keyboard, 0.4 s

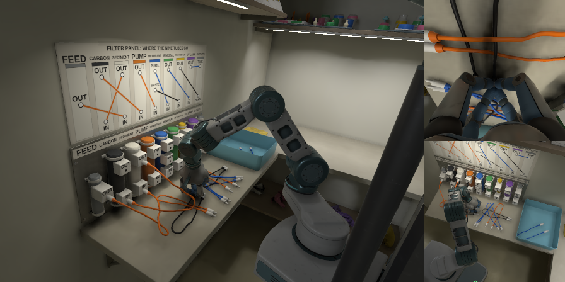R -17 599 854, 10 94 32, -47 -24 85, 5, tips 0 -15 154, 14 0 155, 0 9 152, -8 0 152. Base. Camera 1472, 3 40 92, 100 -8 0

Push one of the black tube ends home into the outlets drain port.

> x5
